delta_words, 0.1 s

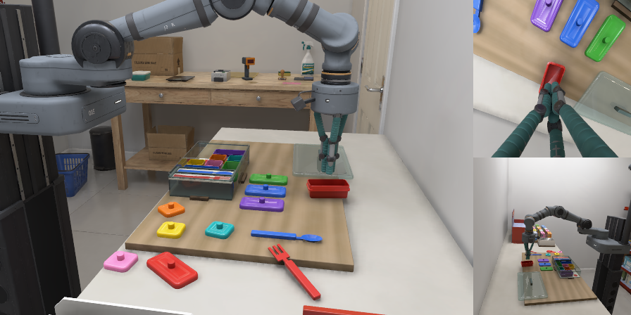R 215 323 862, 0 100 0, -87 0 50, 2. Base. Camera 409, 0 33 95, 100 0 0

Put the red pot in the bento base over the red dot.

R right 1 down 17 away 1 cw 1 close 2 B500500500
